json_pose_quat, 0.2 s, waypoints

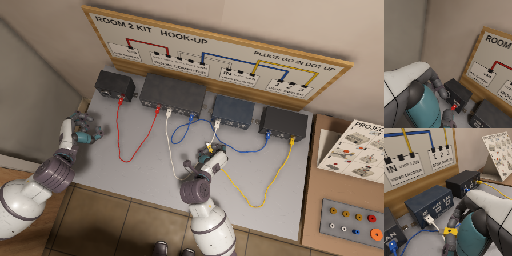R 667 -50 95, 56 33 -76, 52 -85 1, 1, tips 22 43 132, 27 74 136, 9 55 78. L 613 380 272, 60 -40 -70, -54 -84 1, 14, tips 24 -34 133, 26 -83 135, 8 -54 93. Base. Camera 433 -30 1160, 27 7 -96, 25 -97 0
{"right": {"position": [0.667, -0.050, 0.095], "rotation": [0.089, -0.901, -0.257, -0.337], "gripper": 0.001, "thumb": [0.022, 0.043, 0.132], "index": [0.027, 0.074, 0.136], "middle": [0.009, 0.055, 0.078]}, "left": {"position": [0.613, 0.380, 0.272], "rotation": [0.116, 0.884, -0.259, 0.371], "gripper": 0.014, "thumb": [0.024, -0.034, 0.133], "index": [0.026, -0.083, 0.135], "middle": [0.008, -0.054, 0.093]}, "base": [0.000, 0.000, 0.000]}

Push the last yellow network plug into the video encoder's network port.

{"right": {"position": [0.690, -0.078, 0.091], "rotation": [0.057, -0.923, -0.183, -0.335], "gripper": 0.000, "thumb": [0.027, 0.066, 0.120], "index": [0.032, 0.051, 0.121], "middle": [0.009, 0.056, 0.078]}, "left": {"position": [0.613, 0.380, 0.271], "thumb": [0.024, -0.034, 0.134], "index": [0.025, -0.083, 0.135]}}
